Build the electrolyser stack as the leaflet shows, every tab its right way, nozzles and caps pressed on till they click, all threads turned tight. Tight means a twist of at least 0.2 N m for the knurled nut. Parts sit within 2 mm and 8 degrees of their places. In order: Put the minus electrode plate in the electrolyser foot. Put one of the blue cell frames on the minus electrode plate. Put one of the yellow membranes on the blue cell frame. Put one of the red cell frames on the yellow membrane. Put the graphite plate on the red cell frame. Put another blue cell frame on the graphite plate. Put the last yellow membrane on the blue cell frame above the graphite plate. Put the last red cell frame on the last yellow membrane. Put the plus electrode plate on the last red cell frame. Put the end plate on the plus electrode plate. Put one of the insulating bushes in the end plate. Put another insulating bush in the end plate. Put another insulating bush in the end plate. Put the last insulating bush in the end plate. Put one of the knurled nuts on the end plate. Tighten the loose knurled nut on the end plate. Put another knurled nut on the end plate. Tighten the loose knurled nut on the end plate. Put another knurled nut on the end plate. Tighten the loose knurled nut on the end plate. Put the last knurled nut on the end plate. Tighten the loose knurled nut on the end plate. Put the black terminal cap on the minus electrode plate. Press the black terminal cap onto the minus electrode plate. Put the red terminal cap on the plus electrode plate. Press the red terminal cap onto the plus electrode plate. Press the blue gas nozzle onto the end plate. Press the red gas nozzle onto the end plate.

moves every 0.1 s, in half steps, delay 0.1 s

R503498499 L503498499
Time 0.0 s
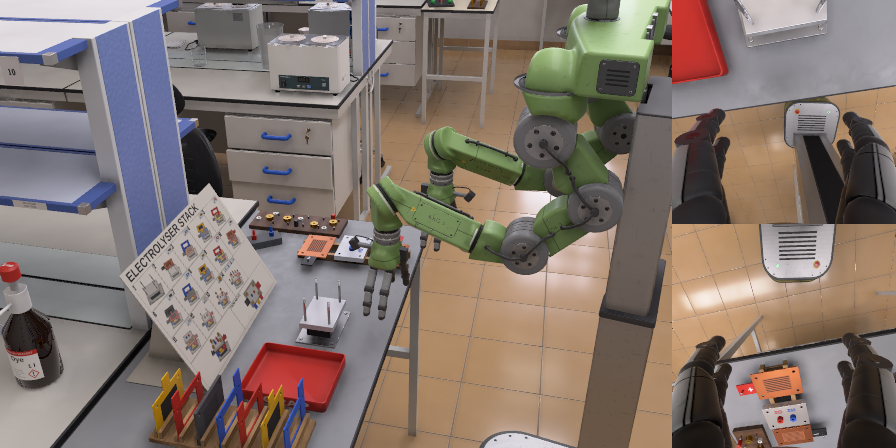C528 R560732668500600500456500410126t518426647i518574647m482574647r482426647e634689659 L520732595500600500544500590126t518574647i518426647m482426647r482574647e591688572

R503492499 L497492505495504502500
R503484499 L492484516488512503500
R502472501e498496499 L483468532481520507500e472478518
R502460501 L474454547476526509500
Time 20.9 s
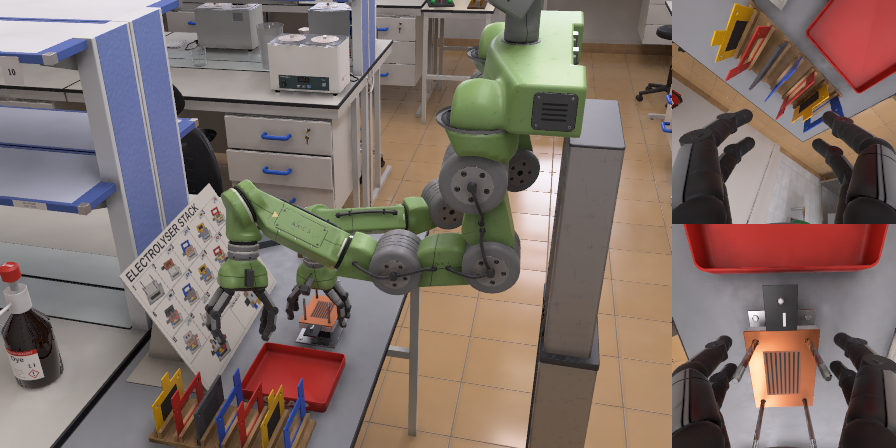C528 R479751605499600501404499527120t518431647i518567647m482567647r482431646e556685617 L445707531491593464593521532075t518549647i518458647m482458647r482542647e522673535

R502424501t500498500e496500500 L483482523476558480500t500491500i500512500m500512500r500488500e485492522
R504416502500498500500t500499500 L484486519476556480500t500491500i500512500m500512500r500488500
R507418510498486499500 L491492515482544483500t500488500i500513500m500513500r500487500
R510424520497472501500t500501500 L495494511487530485500t500488500i500512500m500512500r500488500
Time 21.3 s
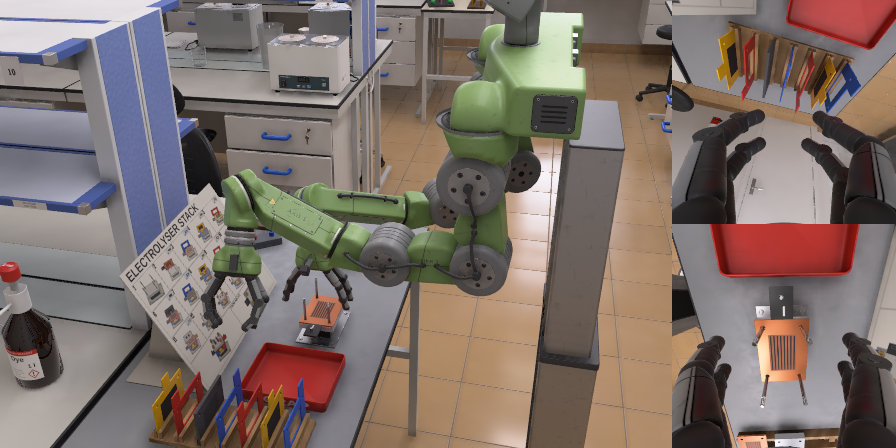C528 R479736605498600501404498527126t518425647i518574647m482574647r482426646e556684617 L440704535487587453599508487050t518538647i518472647m482472647r482528647e518672540

R516426532498458504500 L497496505493516492500t500487500i500506500m500506500r500494500
R519424540500446504500 Lt500487500i500505500m500505500r500495500
R522426543502444501500 Lt500497499i500505498m500505498r500495498
R522432539502448496500 Lt500491497i500517494m500517494r500483494
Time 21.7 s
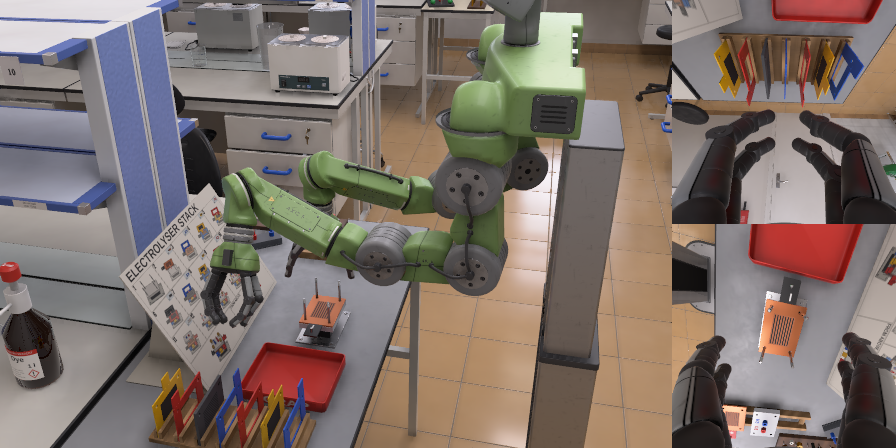C528 R482720611495600499400495499126t518426647i518574647m482574647r482426646e559679619 L439703536486585449596500473024t518522647i518482647m482482647r482518647e517672541

R517448530503462493500 Lt500495500i500501500m500501500r500499500
R510464520503476493500 Lt500493498i500506498m500506498r500494498
R507482510503488495500 Lt500502501i500492503m500492503r500508503
Lt500501501
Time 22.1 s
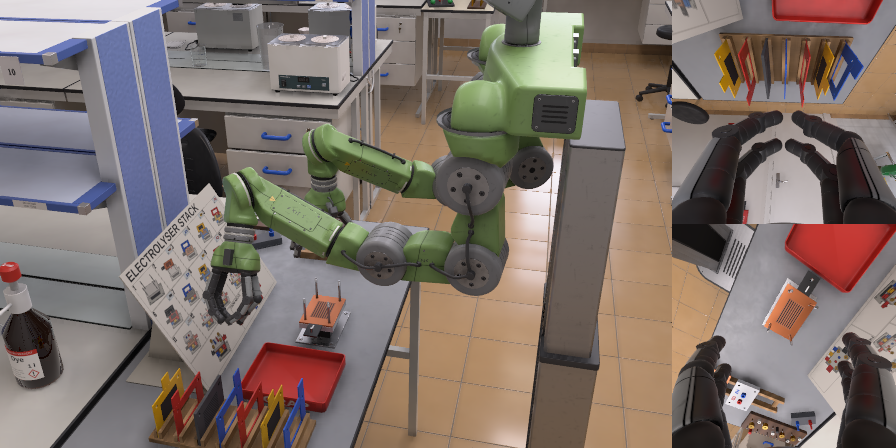C528 R485708618499600500405499469126t518426647i518574647m482574647r482426646e559671621 L439703536486585449596500473008t518514645i518491645m482491645r482509645e517672541

hold
R503498499500500500500
Lt500499500
hold
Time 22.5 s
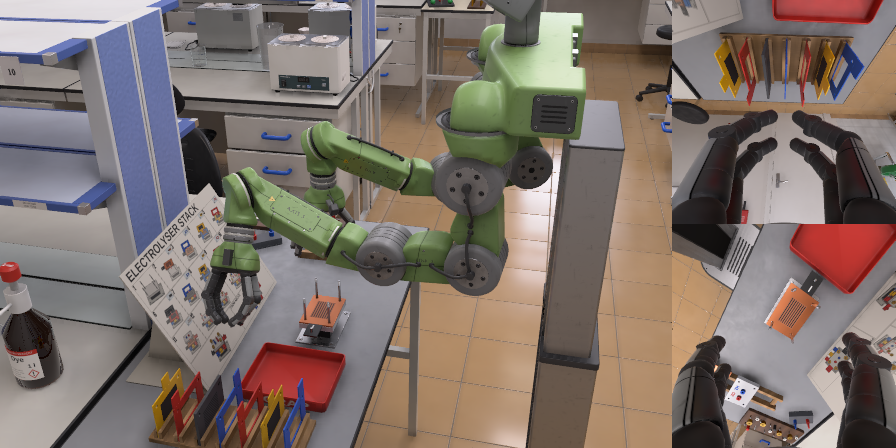C528 R486708618500600500405500468126t518426647i518574647m482574647r482426646e559671621 L439703536486585449596500473015t518516647i518485647m482485647r482515647e517672541

L503508499
L503522499
L503542499
L505562498
L505574498
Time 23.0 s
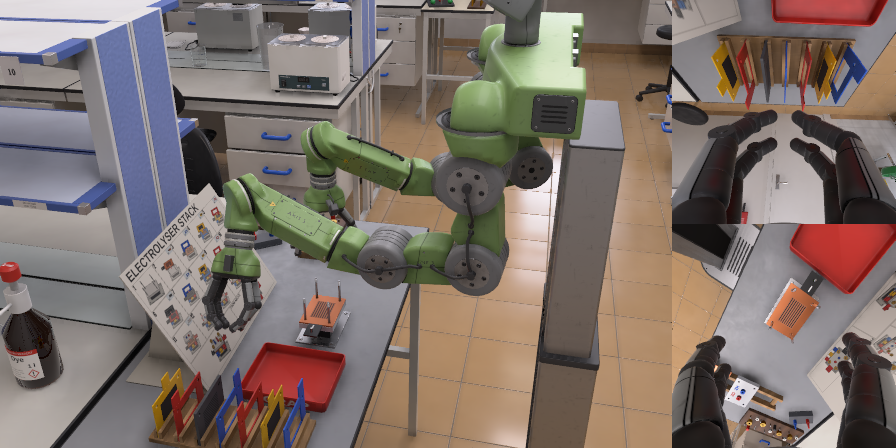C528 R485708618500600500405500468126t518426647i518574647m482574647r482426646e559671621 L439709536486585449596500473015t518516647i518485647m482485647r482515647e518676541

L505578498
L503574497
L503564495
L501550489
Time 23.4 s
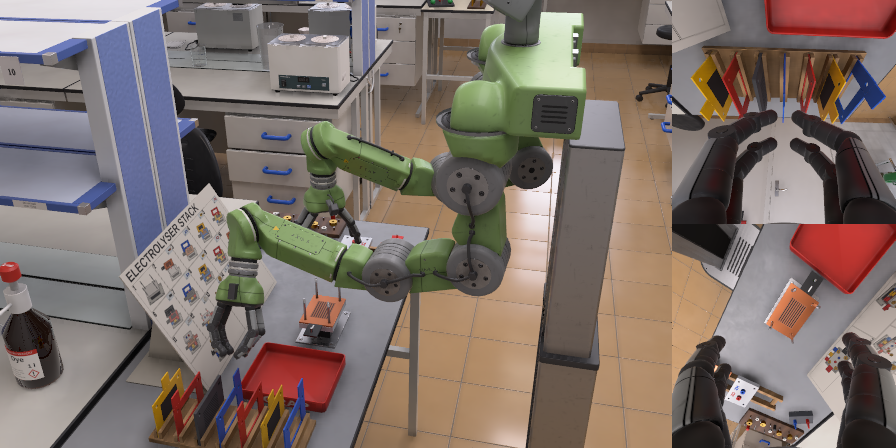C528 R485708618500600500405500468126t518426647i518574647m482574647r482426646e559671621 L440724536486585449596500473015t518516647i518485647m482485647r482515647e520681540

L498540486
L497530483
L499524484
L499516488
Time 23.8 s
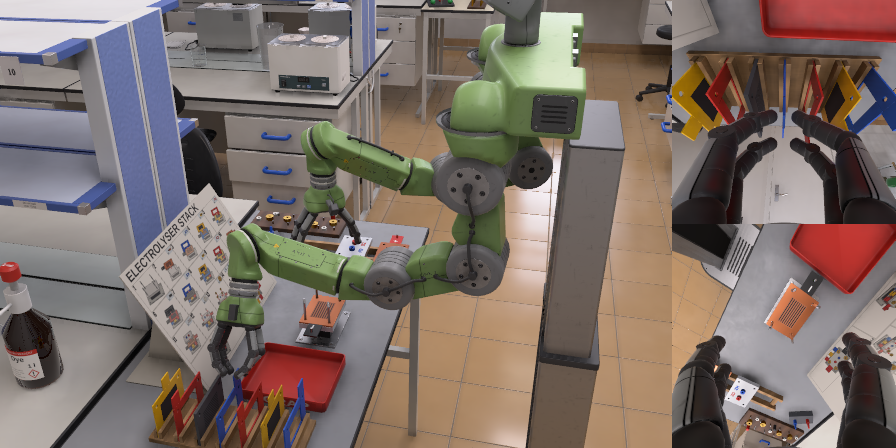C528 R485708618500600500405500468126t518426647i518574647m482574647r482426646e559671621 L439734533486585449596500473015t518516647i518485647m482485647r482515647e520685539

L503508495
hold
hold
hold
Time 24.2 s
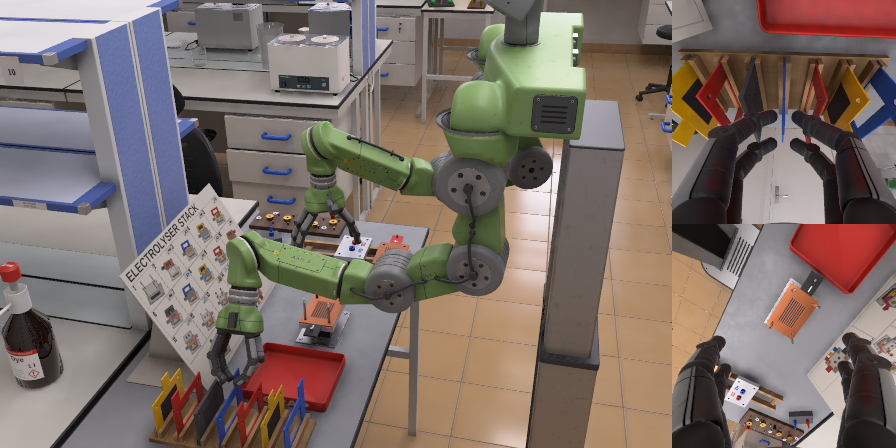C528 R485708618500600500405500468126t518426647i518574647m482574647r482426646e559671621 L439736531486585449596500473015t518516647i518485647m482485647r482515647e521685538

Lt500495500i500505500m500505500r500495500
hold
Lt500495500i500506500m500506500r500494500
Lt500495500i500506500m500506500r500494500
Lt500495500i500506500m500506500r500494500
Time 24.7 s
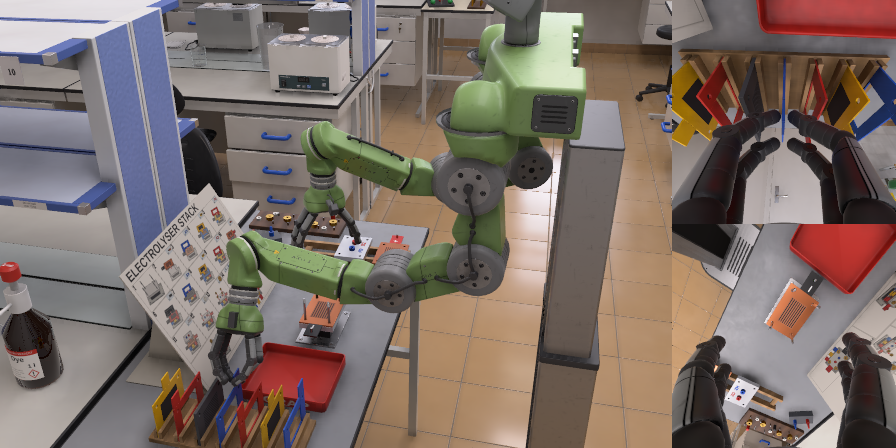C528 R485708618500600500405500468126t518426647i518574647m482574647r482426646e559671621 L439736531486585449596500473006t518511647i518489647m482489647r482511647e521685538

Lt500495500i500506500m500506500r500494500
Lt500495498i500508497m500507497r500493497
Lt500487492i500521488m500519489r500481489
Lt500479486i500532478m500530479r500470479
Lt500477486i500533477m500532478r500468478
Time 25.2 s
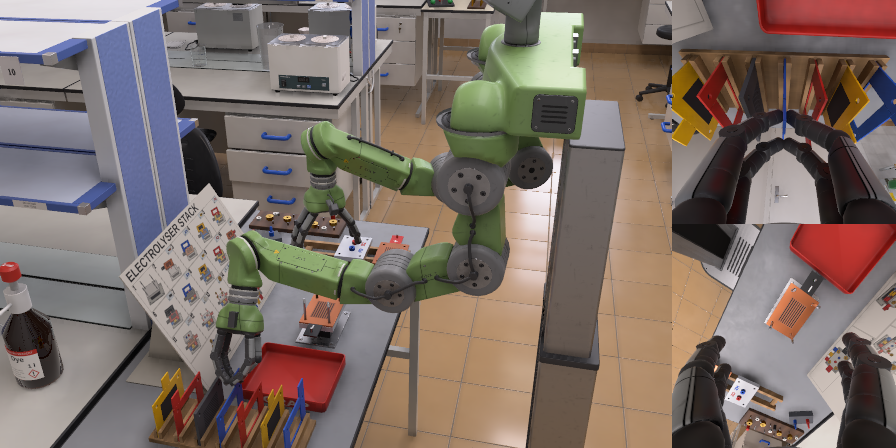C528 R486708618500600500405500468126t518426647i518574647m482574647r482426646e559671621 L439736531486585449596500473000t518507647i518493647m482494647r482506647e521685538

Lt500476486
L502492501
L502478501
L502468501
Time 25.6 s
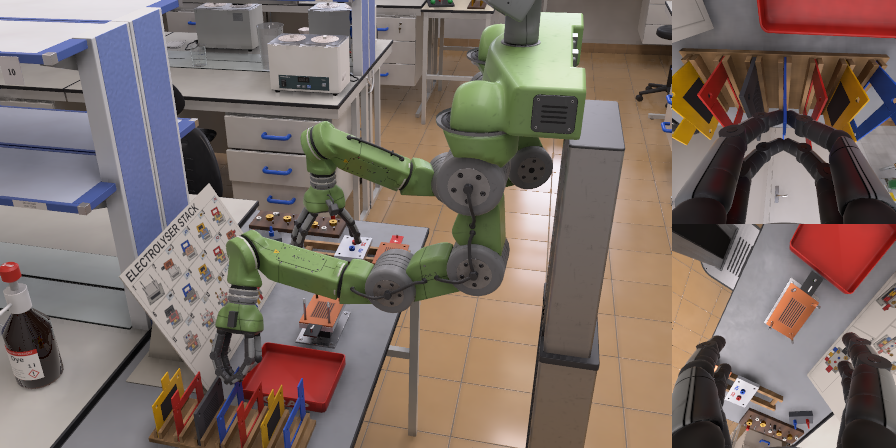C528 R485708618500600500405500468126t518426647i518574647m482574647r482426646e559671621 L439735531486585449596500473000t518507646i518494646m482495646r482505646e521685538

L503464499
L503456499497502501500
L504450500492502503500
L507454503478508510500
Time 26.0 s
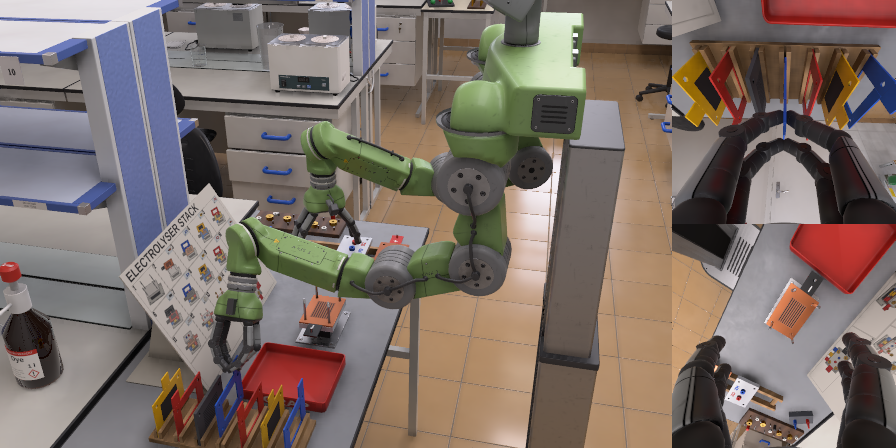C528 R485708618500600500405500468126t518426647i518574647m482574647r482426646e559671621 L439727531484584448596501472000t518507646i518494646m482495646r482505646e521683538

L512468503459516516500
L518484508449524520500
L521494516446532521500
L526500525446540521500
